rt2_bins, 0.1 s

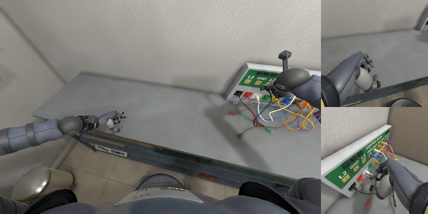R 521 -557 215, 54 -1 -84, -3 -100 -1, 2, tips 18 34 106, 18 57 108, 7 45 63, -10 43 56, -22 42 51. L 412 183 90, -10 -57 -82, -98 18 0, 13, tips 17 -27 107, 17 -67 107, 7 -44 74, -10 -40 66, -22 -39 60. Base. Head -2 52. Camera 126 -3 597, 62 -2 -79, -3 -100 0

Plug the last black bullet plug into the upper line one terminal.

0 129 117 124 127 129 114 255 128 128 128 128 128 128 128 128 128 128 128 128 128 128 128 128 128 128 128 128 128 219 128 128 128 128 128 128 128 128 128 128 128 128 128 128 128 128 128 128 128 128
